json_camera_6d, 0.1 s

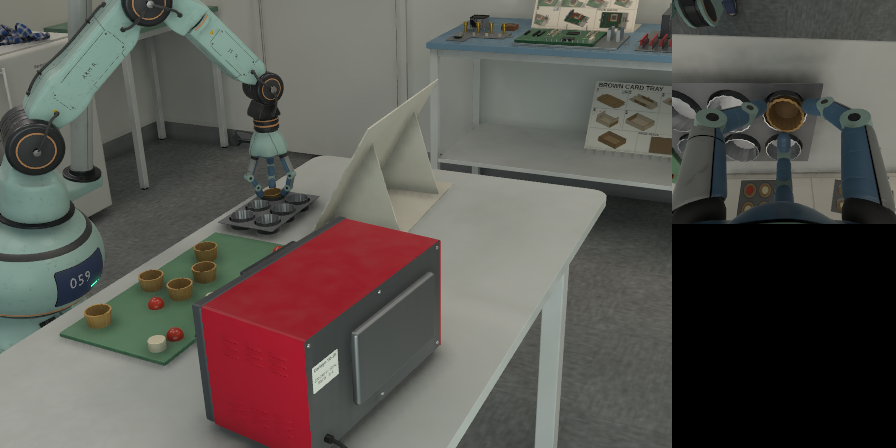R -154 -85 2057, 5 92 40, 83 -26 49, 47, tips 0 -31 147, 28 16 146, -27 16 146. Base. Camera 1520, -5 -92 -40
{"arm": {"position": [-0.154, -0.085, 2.057], "rotation": [-0.550, -0.305, 0.777, 0.833, -0.260, 0.488], "gripper": 0.047, "thumb": [0.000, -0.031, 0.147], "index": [0.028, 0.016, 0.146], "middle": [-0.027, 0.016, 0.146]}, "base": [0.000, 0.000, 0.000]}

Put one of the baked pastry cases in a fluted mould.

{"arm": {"position": [-0.154, -0.085, 2.057], "rotation": [-0.551, -0.305, 0.777, 0.833, -0.260, 0.488], "gripper": 0.056, "thumb": [0.000, -0.036, 0.147], "index": [0.032, 0.018, 0.146], "middle": [-0.031, 0.018, 0.146]}, "base": [0.000, 0.000, 0.000]}
